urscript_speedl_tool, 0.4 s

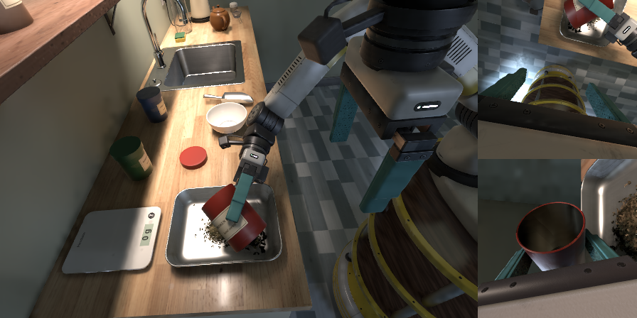R -56 449 248, -35 27 -90, -22 91 36, 85. L 132 245 207, 0 100 0, -3 0 100, 110. Camera 1487, -6 73 68, 100 9 0

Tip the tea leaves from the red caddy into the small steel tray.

speedl(in_tool([0.010, 0.036, -0.152, -0.27, -0.07, -1.19]), a=5) # right
rq_move(81) # right
speedl(in_tool([0.000, 0.000, 0.000, 0.00, 0.00, 0.00]), a=5) # left
rq_move(0) # left
